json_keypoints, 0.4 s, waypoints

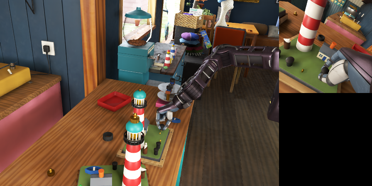R 485 58 64, -4 24 -97, 97 23 1, 2, tips 13 28 104, 14 48 105, 6 38 53, -8 35 48, -18 34 44. Base. Camera 129 882 652, 45 -78 -44, -85 -52 5
{"arm": {"points": [490.5, 29.8, 180.8, 474.4, 55.7, 64.2, 495.9, 60.7, 64.4], "thumb": [12.8, 28.1, 103.8], "index": [14.0, 48.0, 105.3], "middle": [5.6, 37.5, 53.4], "ring": [-8.2, 34.7, 48.1], "little": [-17.9, 33.7, 43.8]}, "base": [0.0, 0.0, 0.000]}

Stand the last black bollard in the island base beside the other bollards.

{"arm": {"points": [473.8, 74.2, 180.1, 456.7, 99.5, 63.6, 476.0, 104.7, 63.6], "thumb": [13.6, 33.2, 102.9], "index": [14.1, 42.0, 103.3], "middle": [5.6, 37.9, 54.0], "ring": [-8.2, 34.8, 47.9], "little": [-17.5, 33.7, 43.8]}}
